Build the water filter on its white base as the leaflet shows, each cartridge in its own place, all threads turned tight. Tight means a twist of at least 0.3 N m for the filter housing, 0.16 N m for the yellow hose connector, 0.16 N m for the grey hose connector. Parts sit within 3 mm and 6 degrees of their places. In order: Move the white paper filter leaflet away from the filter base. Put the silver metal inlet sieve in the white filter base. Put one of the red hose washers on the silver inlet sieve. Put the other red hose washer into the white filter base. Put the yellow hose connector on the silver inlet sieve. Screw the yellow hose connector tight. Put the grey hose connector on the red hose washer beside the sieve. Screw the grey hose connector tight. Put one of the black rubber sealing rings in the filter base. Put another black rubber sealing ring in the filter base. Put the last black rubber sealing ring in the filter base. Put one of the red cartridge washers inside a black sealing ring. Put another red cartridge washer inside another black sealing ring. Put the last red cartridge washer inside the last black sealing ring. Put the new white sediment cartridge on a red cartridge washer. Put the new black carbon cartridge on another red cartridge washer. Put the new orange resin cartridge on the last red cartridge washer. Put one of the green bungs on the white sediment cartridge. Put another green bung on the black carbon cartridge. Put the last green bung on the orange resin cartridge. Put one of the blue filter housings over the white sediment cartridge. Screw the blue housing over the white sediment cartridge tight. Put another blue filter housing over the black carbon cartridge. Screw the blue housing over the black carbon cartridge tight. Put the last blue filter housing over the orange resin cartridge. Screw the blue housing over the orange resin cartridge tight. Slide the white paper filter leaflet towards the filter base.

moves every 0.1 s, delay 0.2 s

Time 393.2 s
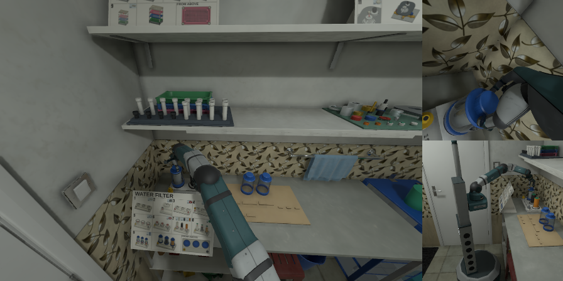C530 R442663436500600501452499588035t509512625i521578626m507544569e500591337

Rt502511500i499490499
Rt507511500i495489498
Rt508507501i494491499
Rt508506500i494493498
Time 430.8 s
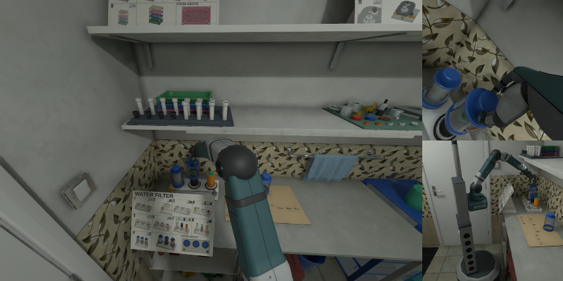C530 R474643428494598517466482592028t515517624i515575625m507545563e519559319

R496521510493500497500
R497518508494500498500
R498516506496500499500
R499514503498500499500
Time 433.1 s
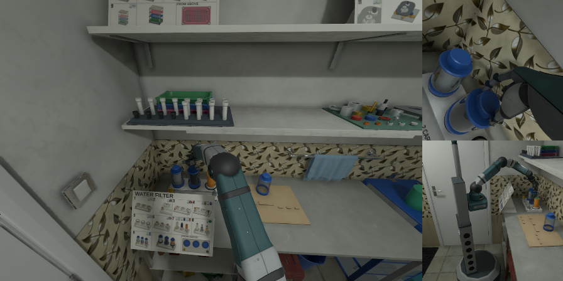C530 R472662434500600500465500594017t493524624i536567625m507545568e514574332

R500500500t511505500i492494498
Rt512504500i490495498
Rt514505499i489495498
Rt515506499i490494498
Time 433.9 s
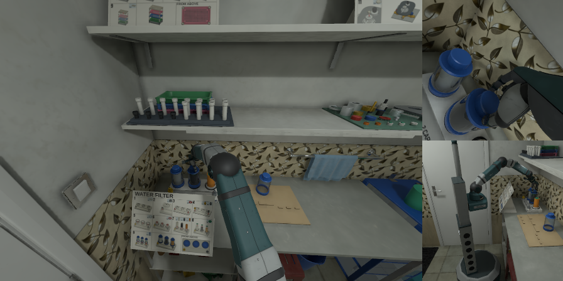C530 R472662434500600500465500594027t505517624i522574625m507545569e514574332

Rt503496500i499504500
Rt499497500i503503500
Rt490500500i510500500
Rt482505500i517495500
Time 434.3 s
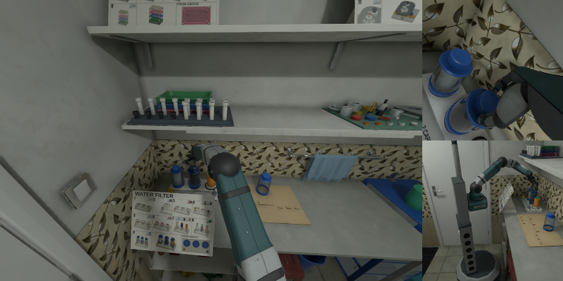C530 R472662434500600500465500594032t514514625i515578625m507545570e514574332

Rt481509499i519491500
Rt487510499i512491500
Rt497510499i503491499
Rt504511501i496490499
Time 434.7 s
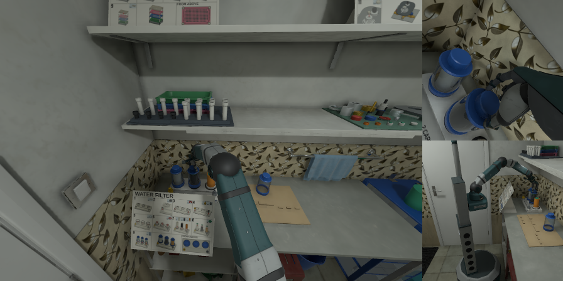C530 R472662434500600500465500594028t497516625i532574626m507545570e514574332

Rt507511501i494490498
Rt508507502i494492499
Rt509506501i493493498
Rt511505500i492494498
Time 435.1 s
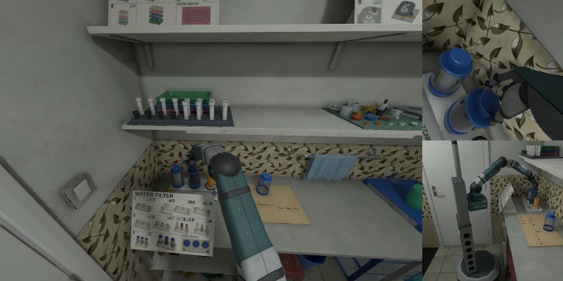C530 R472662434500600500465500594017t493524624i536567625m507545570e514574332

Rt513504500i491495498
Rt514504500i490495498
Rt515505499i490494498
Rt514507499i490493498
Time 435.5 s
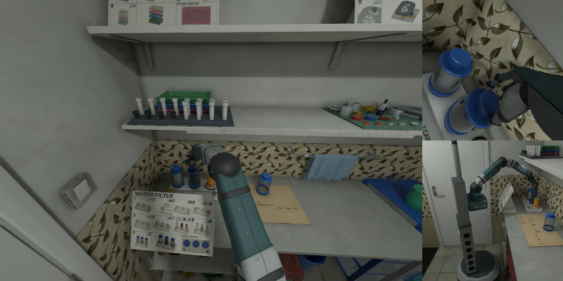C530 R472662434500600500465500594021t497522624i531570625m507545570e514574332

Rt513508499i491492499
Rt511510499
Rt505499500i496501500
Rt503496500i499503500
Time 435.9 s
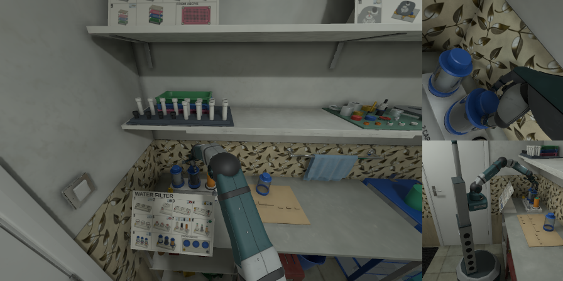C530 R472662434500600500465500594028t509516625i518575625m507545570e514574332

R500500500t501496500i501504500
Rt494498500i507502500
Rt485503500i514498500
Rt480508499i519493499
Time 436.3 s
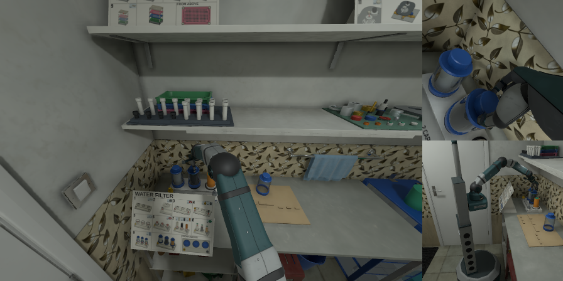C530 R472662434500600500465500594033t514513625i515578626m507545570e514574332

Rt483510499i515491500
Rt493510499i507491499
Rt502511500i498490499
Rt507511501i494489498
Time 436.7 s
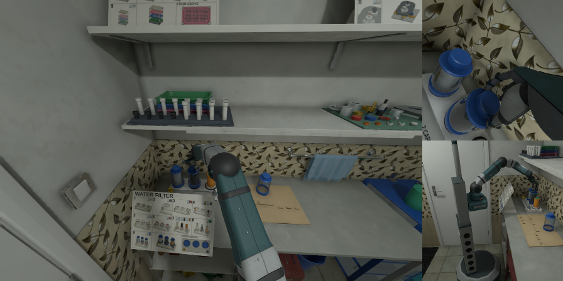C530 R472662434500600500465500594025t493518624i535573625m507545570e514574332

Rt509507502
R500500500t509506501i494493499
Rt510506501i493494499
Rt512505500i492495498
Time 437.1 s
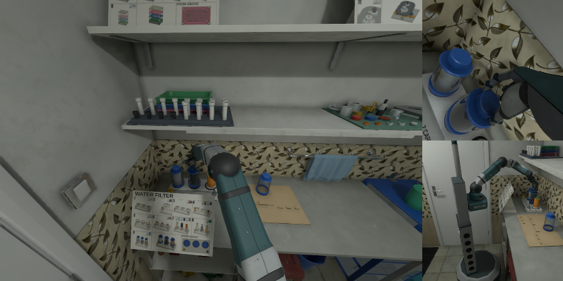C530 R472662434500600500465500594017t493524624i535567625m507545570e514574332

Rt513504500i490495498
Rt515505499i490495498
Rt515506499i490494498
Rt514508499i491493498
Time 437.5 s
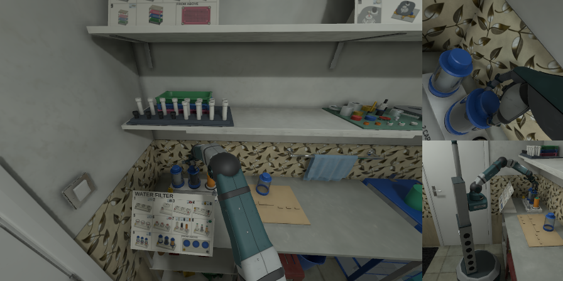C530 R472662434500600500465500594022t498521624i529571625m507545570e514574332

Rt513509499i493491499
Rt507500500i495500500
Rt504497500i498503500
Rt502496500i499504500
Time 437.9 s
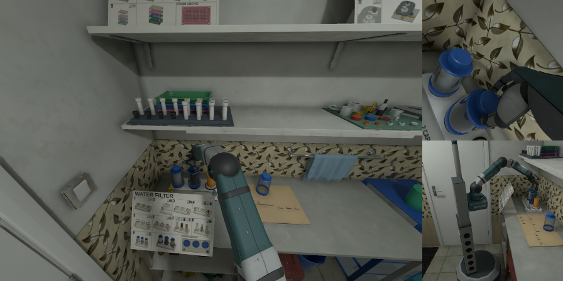C530 R472662434500600500465500594029t510516625i517575625m507545570e514574332

Rt497497500i504502500
Rt489501500i512499500
Rt481506500i518494500
Rt482509499i518491500
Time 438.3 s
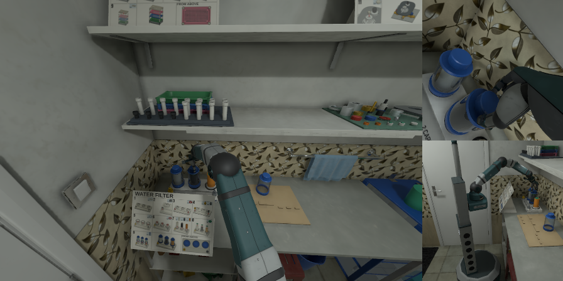C530 R472662434500600500465500594034t513513625i516579625m507545570e514574332

Rt489510499i510491500
Rt499510500i502491499
Rt505511501i495490499
Rt507511501i494490498
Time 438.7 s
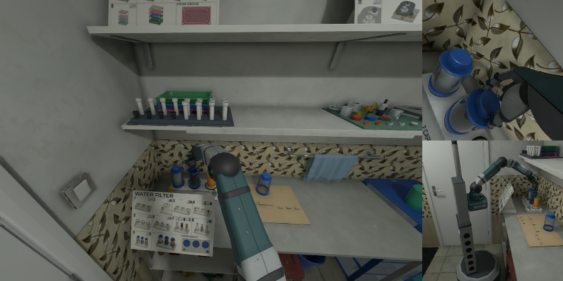C530 R472662434500600500465500594022t492520624i537571626m507545570e514574332

Rt509507501i494493498
Rt509506501i493493498
Rt511505500i492494498
Rt513505500i491495498
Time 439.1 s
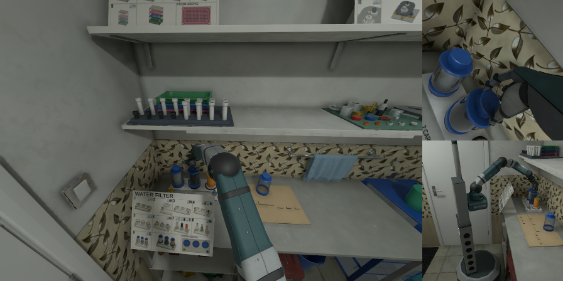C530 R472662434500600500465500594017t494524624i535568625m507545570e514574332

Rt514505499i490495498
Rt514506499i489494498
Rt514507499i490493498
Rt513509499i492492498
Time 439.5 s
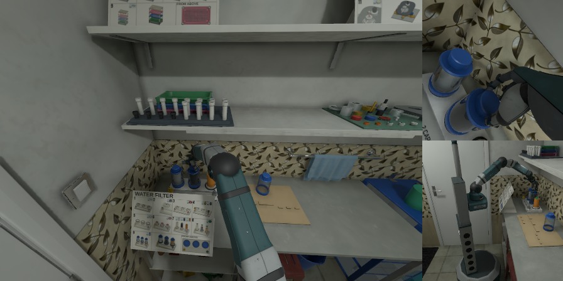C530 R472662434500600500465500594025t502519624i526573625m507545570e514574332

Rt511510499i495491499
Rt505499500i497502500
Rt503496500i499504500
Rt499496500i501504500
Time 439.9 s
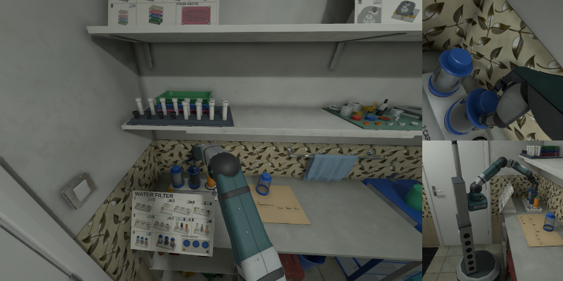C530 R472662434500600500465500594029t513516625i515576625m507545570e514574332

R501500500t492499500i508501500
Rt484503500i516496500
Rt480508499i519492500
Rt485510499i513491500
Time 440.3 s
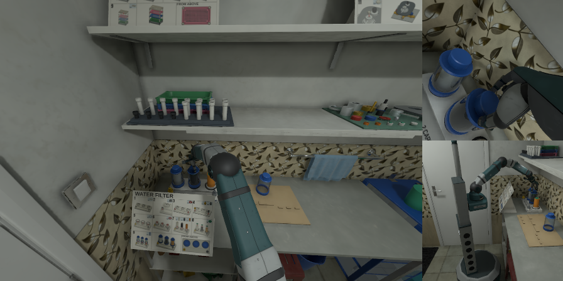C530 R472662434500600500465500594034t509513625i520579625m507545570e514574332

Rt495510499i505491499
Rt504511501i498490499
Rt507511501i494489498
Rt508507502i494492499
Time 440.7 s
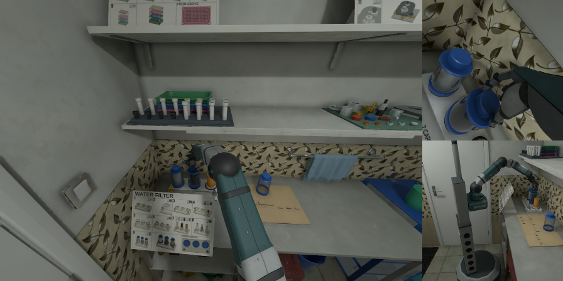C530 R472662434500600500465500594019t492523624i536568625m507545570e514574332

Rt509506501i494493499
Rt510506500i493494498
Rt512505500i491494498
Rt513504500i490495498
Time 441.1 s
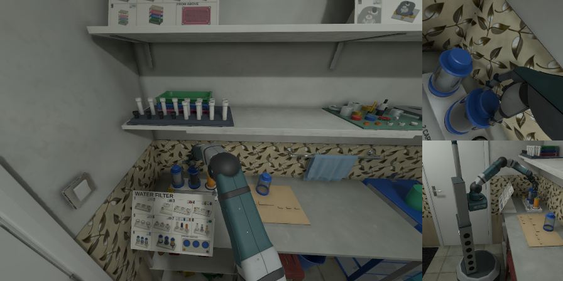C530 R472662434500600500465500594018t494523625i534568626m507545570e514574332

Rt514505499i489495498
Rt515506499i490494498
Rt514508499i491492498
Rt512509499i494491499
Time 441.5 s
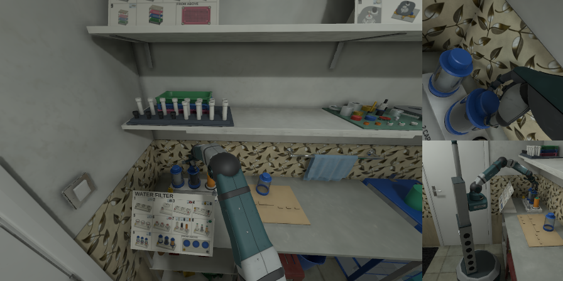C530 R472662434500600500465500594026t503518624i524574625m507545570e514574332

Rt506500500i496500500
Rt503497500i498503500
Rt501496500i499504500
Rt496498500i505502500
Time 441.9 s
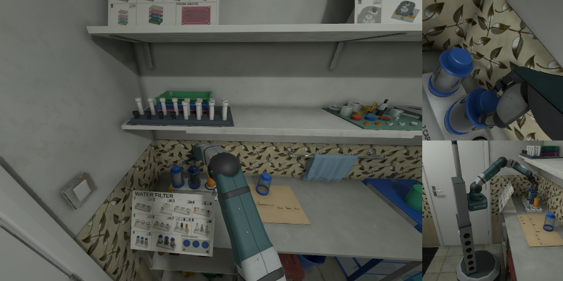C530 R472662434500600500465500594030t513515625i515577625m507545570e514574332

Rt487501500i513498500
Rt481506500i519493500
R500501500t482509499i517491500
Rt491510499i509491500
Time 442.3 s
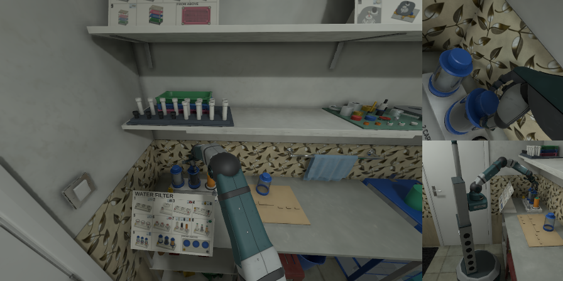C530 R472662434500600500465500594033t505513625i524578625m507545570e514574332

Rt500511500i500491499
Rt506512501i494490498
Rt509508501i494492498
hold
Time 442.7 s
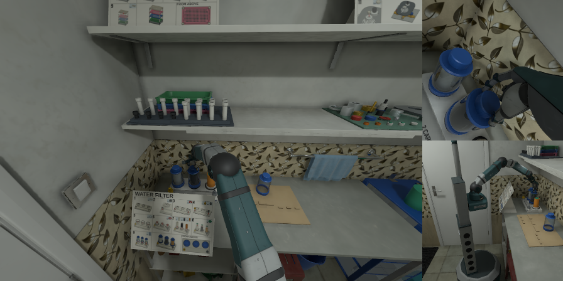C530 R472663434500600500465500594017t492523624i536567625m507545570e514574332

Rt510506501i494493499
Rt511505500i492494498
Rt513504500i490495498
Rt514505500i489495498
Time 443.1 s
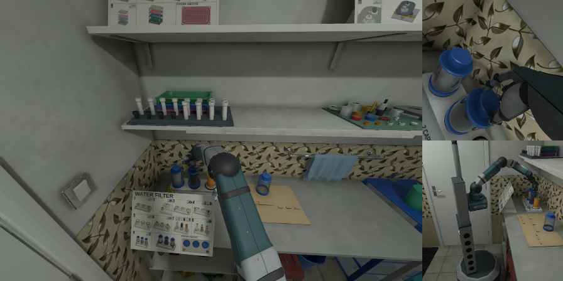C530 R472663434500600500465500594018t495523624i534568625m507545570e514574332

R501499500t515506499i489494498
Rt514508499i490493498
Rt513509499i493491499
Rt507500500i495500500
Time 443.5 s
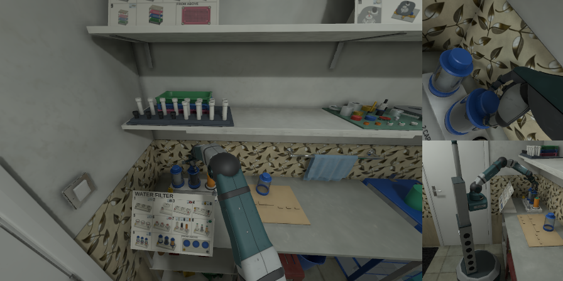C530 R472663434500600500465500594027t506517625i521574625m507545570e514574332

Rt504498500i497502500
Rt502496500i499504500
Rt499497500i503503500
Rt490500500i510500500
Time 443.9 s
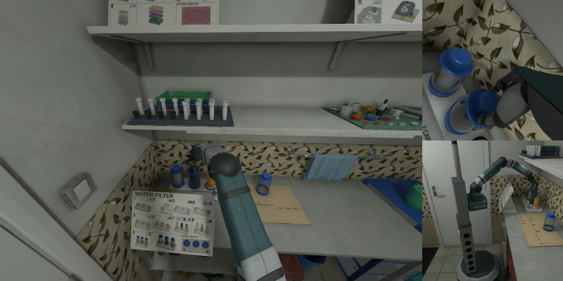C530 R472662434500600500465500594031t513514625i515577626m507545570e514574332

Rt482505500i517495500
Rt481509499i519491500
Rt488510498i512491499
Rt497510499i503491499
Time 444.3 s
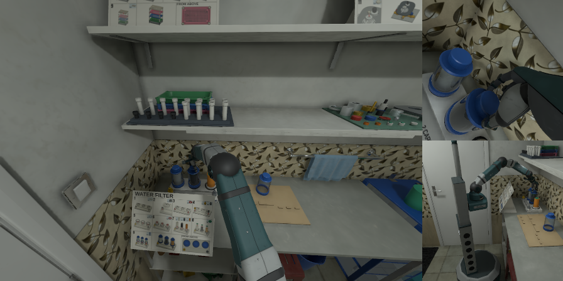C530 R472662434500600500465500594031t500515625i529576626m507545570e514574332

Rt504511501i496490499
Rt507510501i494490498
Rt508507502i494492499
Rt509506501i494493498
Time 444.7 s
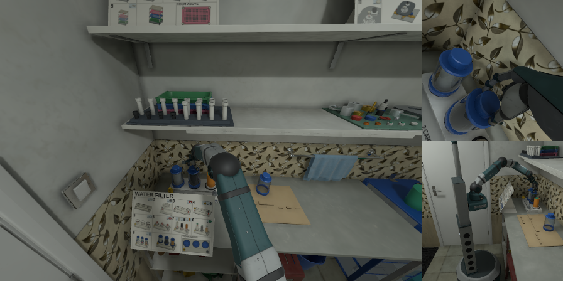C530 R472662434500600500465500594017t493524624i536567625m507545570e514574332

Rt510505500i492494498
Rt513505500i491495498
Rt514504499i490495498
Rt515505499i490494498
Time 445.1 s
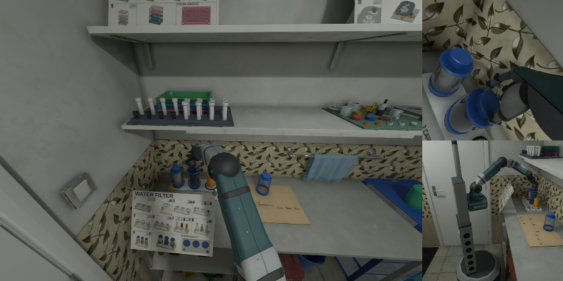C530 R472662434500600500465500594020t496522624i532570625m507545570e514574332

Rt515507499i490493498
Rt513508499i491492498
Rt511510499i494491499
Rt505499500i496501500
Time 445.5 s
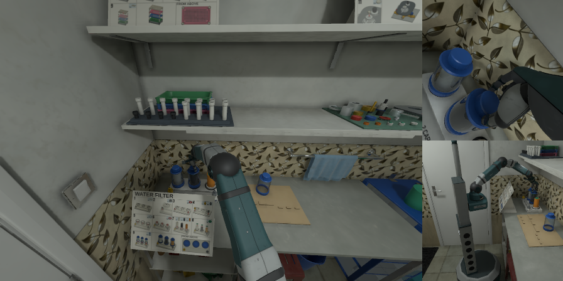C530 R472663434500600500465500594028t508517624i520575625m507545570e514574332

Rt503496500i499504500
Rt500496500
R501500500t494498500i507501500
Rt485503500i514497500
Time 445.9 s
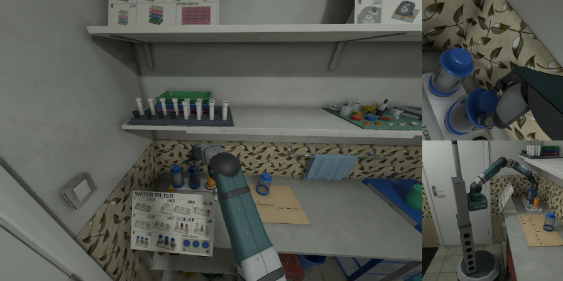C530 R472662434500600500465500594031t514515625i515577625m507545570e514574332

Rt480508500i519493500
Rt483509499i515492500
Rt493510499i507491499
Rt503511500i499490499
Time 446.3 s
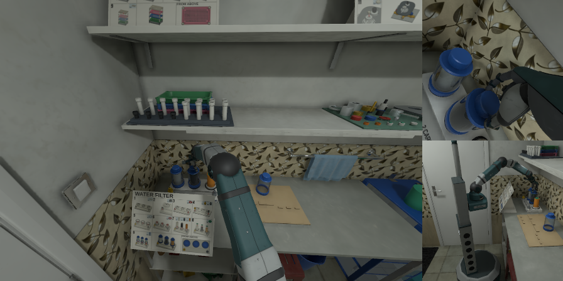C530 R472663434500600500465500594028t496517624i533574625m507545570e514574332

Rt507511501i494489498
Rt509507502i494492499
Ri494493499
Rt510505501i493494499
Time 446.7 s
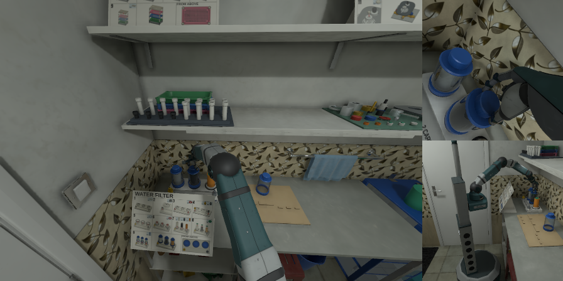C530 R472663434500600500465500594016t493525624i536567625m507545570e514574332

Rt512505500i492494498
Rt513504500i490495498
Rt514505499i489494498
Rt515506499i490494498
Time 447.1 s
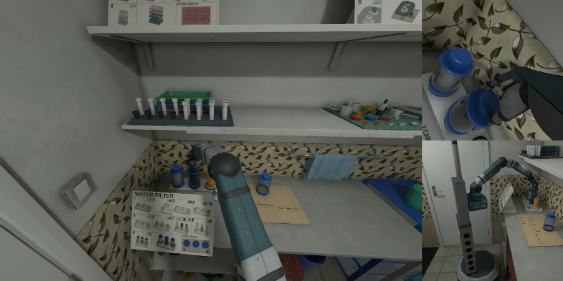C530 R472663434500600500465500594021t497522625i531570625m507545570e514574332

Rt515507499i491492498
Ri493491498
Rt507500500i495500500
Rt504497500i498503500
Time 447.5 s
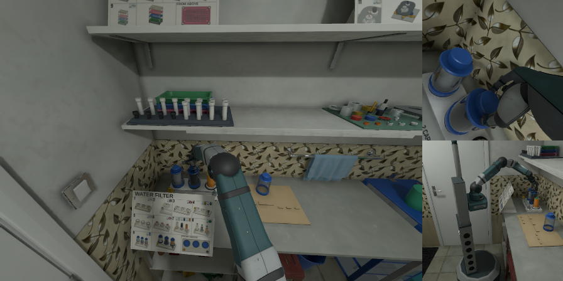C530 R472663434500600500465500594028t509517625i518575625m507545570e514574332

Rt502496500i499504500
Rt497497500i504502500
Rt488500500i511499500
Rt481506500i518494500
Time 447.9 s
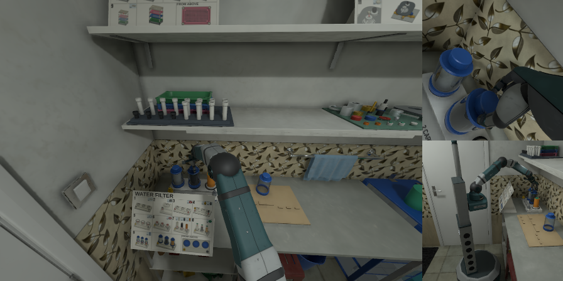C530 R472663434500600500465500594034t514513625i515579625m507545570e514574332

Rt482509499i518491500
Rt489510499i510491500
R500501500t499511499i502491499
Rt505511501i495490499
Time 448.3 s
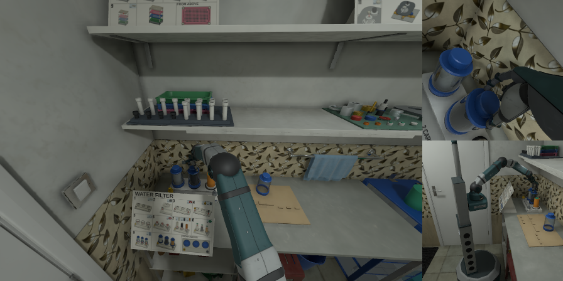C530 R472662434500600500465500594025t493518624i536572626m507545570e514574332

R500500500t507510501i494490498
Rt508507501i494492498
Rt509506501i493493498
Rt511504500i492494498
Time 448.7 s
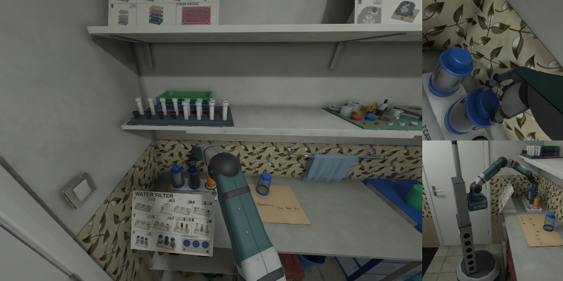C530 R472663434500600500465500594016t493525624i536567625m507545570e514574332

Rt513504500i491495498
Rt514504500i490495498
Rt514505499i489494498
Rt515507499i490493498
